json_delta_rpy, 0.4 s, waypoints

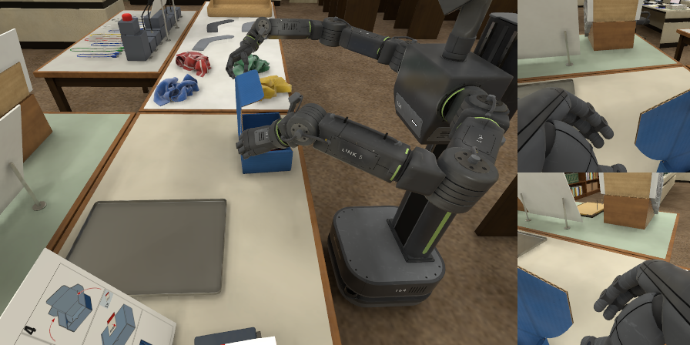R 667 -253 191, -5 64 -76, 100 8 1, 26, tips 13 20 105, 18 59 105, 4 59 105, -10 59 102, -23 61 92. L 626 197 193, 6 -64 -76, -100 -8 -1, 26, tips 13 -20 104, 18 -59 105, 3 -58 105, -10 -59 102, -23 -61 91. Base. Camera 645 838 642, -4 -76 -65, -100 4 1

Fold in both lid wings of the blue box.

{"right": {"position": {"x": 4.4, "y": 0.2, "z": -3.1}, "rotation": {"roll": 0.1, "pitch": 0.0, "yaw": -0.1}, "thumb": {"thumb_x": -0.1, "thumb_y": -0.2, "thumb_z": 0.3}, "ring": {"ring_x": -0.4, "ring_y": 0.5, "ring_z": -0.7}, "little": {"little_x": 0.2, "little_y": 0.5, "little_z": -0.1}}, "left": {"position": {"x": 4.2, "y": -0.1, "z": -3.1}, "rotation": {"roll": 0.0, "pitch": 0.3, "yaw": 0.0}, "thumb": {"thumb_x": 0.1, "thumb_y": 0.7, "thumb_z": 0.2}, "middle": {"middle_x": 0.0, "middle_y": 0.1, "middle_z": 0.0}, "little": {"little_x": -0.1, "little_y": -0.1, "little_z": 0.0}}, "base": {"forward": 18.8, "left": 0.0, "turn_left": 0.0}}
